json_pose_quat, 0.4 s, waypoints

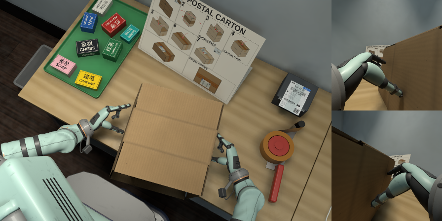R 436 -173 116, 15 86 -49, 82 17 55, 57, tips 12 -8 104, 12 85 105, 5 37 62. L 374 129 109, 48 -74 -48, -82 -17 -55, 58, tips 13 9 104, 13 -87 105, 5 -37 62. Base. Camera 90 -176 1245, 31 16 -94, 49 -87 1
{"right": {"position": [0.436, -0.173, 0.116], "rotation": [0.177, -0.438, -0.745, -0.471], "gripper": 0.057, "thumb": [0.012, -0.008, 0.104], "index": [0.012, 0.085, 0.105], "middle": [0.005, 0.037, 0.062]}, "left": {"position": [0.374, 0.129, 0.109], "rotation": [0.080, 0.576, -0.639, 0.503], "gripper": 0.058, "thumb": [0.013, 0.009, 0.104], "index": [0.013, -0.087, 0.105], "middle": [0.005, -0.037, 0.062]}, "base": [0.000, 0.000, 0.000]}

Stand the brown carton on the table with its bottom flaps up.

{"right": {"position": [0.435, -0.173, 0.112], "rotation": [0.168, -0.422, -0.745, -0.489], "gripper": 0.056, "thumb": [0.012, -0.009, 0.104], "index": [0.012, 0.087, 0.104], "middle": [0.005, 0.036, 0.062]}, "left": {"position": [0.375, 0.126, 0.112], "rotation": [0.063, 0.564, -0.642, 0.515], "gripper": 0.057, "index": [0.013, -0.086, 0.104]}}
